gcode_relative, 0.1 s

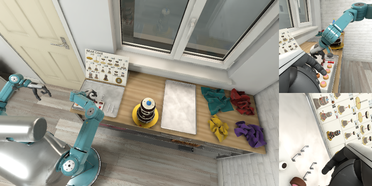R 574 6 95, 11 -49 -87, 97 22 -1, 17, tips 15 24 124, 16 69 125, 6 44 75. L 363 294 220, -37 -55 -75, -72 68 -14, 44, tips 15 -6 124, 15 -87 126, 6 -44 75. Base. Camera 169 -531 1263, 47 15 -87, 42 -91 7

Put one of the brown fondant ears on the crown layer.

T1 G91 G1 X0.0 Y0.0 Z0.0 A0.0 B0.0 C0.0 S17.1
T2 G91 G1 X0.0 Y0.0 Z0.0 A0.0 B0.0 C0.0 S44.1
M100 (base) -9.0 7.5 0.0
